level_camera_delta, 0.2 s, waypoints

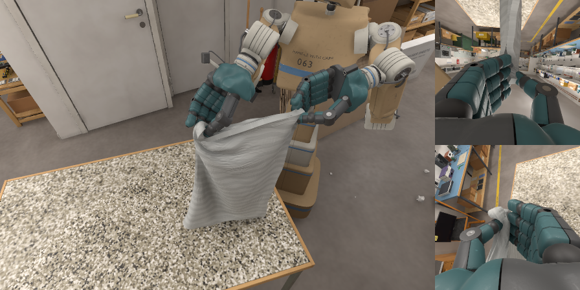R -43 471 497, -55 63 -55, -39 39 84, 3, tips 0 -18 179, 43 11 183, 14 11 183, -14 11 183, -43 11 183. L 218 459 546, -91 33 -26, 30 9 -95, 1, tips 0 25 180, 43 -2 183, 14 -2 183, -14 -2 183, -43 -2 183. Camera 1049, -2 74 68, 100 3 0

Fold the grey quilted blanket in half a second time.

R500500500502500500497t500504498i500498499m500498499r500498499l500498499 L500500500500500500499t500490497i500504499m500504499r500504499l500504499
